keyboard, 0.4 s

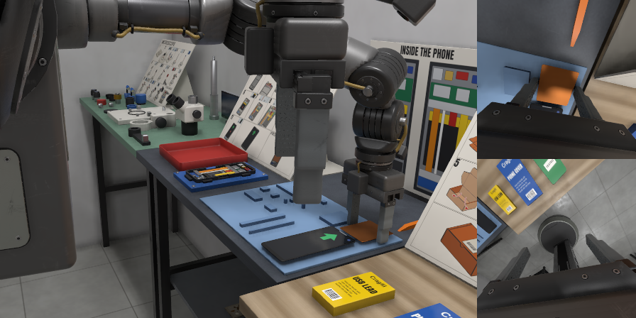R 51 127 389, 0 100 0, 4 0 -100, 110. L 245 386 802, 0 100 0, 46 0 -89, 70. Base. Camera 1188, 0 30 95, 100 -1 0

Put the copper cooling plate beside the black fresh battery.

L> x7
